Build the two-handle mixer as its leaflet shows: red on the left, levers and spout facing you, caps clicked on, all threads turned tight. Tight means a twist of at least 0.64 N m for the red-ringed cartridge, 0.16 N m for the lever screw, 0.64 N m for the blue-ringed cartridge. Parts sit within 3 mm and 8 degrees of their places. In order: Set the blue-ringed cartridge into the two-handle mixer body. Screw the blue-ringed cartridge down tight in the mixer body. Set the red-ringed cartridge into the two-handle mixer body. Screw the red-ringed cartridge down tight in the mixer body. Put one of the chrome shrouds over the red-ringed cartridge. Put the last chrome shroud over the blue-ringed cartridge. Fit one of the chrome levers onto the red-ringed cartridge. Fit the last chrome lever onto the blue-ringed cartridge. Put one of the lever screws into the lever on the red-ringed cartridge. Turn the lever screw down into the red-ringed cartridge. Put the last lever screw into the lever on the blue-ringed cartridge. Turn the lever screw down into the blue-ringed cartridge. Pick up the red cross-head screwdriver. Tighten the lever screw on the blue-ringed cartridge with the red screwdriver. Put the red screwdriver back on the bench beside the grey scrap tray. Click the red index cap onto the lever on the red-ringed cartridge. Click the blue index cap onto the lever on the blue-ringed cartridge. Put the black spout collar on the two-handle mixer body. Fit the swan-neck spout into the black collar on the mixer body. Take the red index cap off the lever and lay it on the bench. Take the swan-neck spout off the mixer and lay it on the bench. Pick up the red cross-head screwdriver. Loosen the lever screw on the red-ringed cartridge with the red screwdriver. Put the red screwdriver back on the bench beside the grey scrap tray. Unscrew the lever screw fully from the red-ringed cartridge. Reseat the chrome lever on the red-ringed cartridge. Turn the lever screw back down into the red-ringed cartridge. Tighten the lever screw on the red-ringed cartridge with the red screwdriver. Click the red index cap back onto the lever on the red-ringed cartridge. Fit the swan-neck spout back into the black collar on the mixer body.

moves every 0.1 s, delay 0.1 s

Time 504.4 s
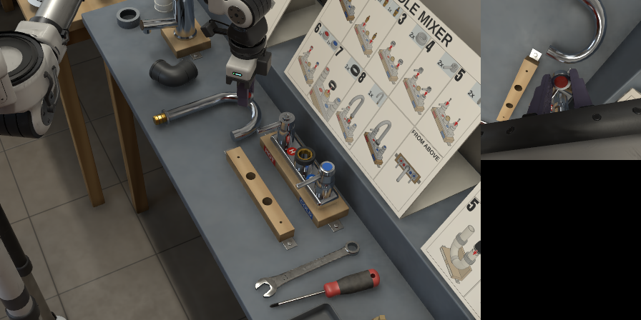C551 R509753492500600500526500597026e431698538

R541479475500477499500
R529489483500483499500
R517498490500489499500
R508501496
R503501499500498500500
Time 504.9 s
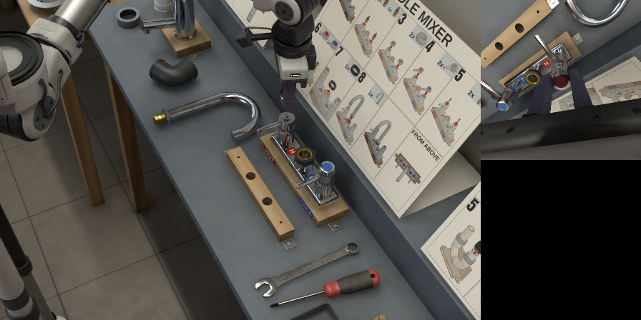C551 R527744481500600500489500599026e450691529

hold
hold
R499510499
R499520499500501499500
R499523499
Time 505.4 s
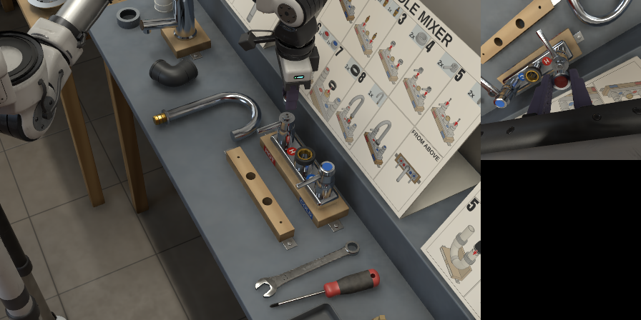C551 R528746481500600500488500599026e450691529

R499518500
R500514500
R500511500
R500506500
hold
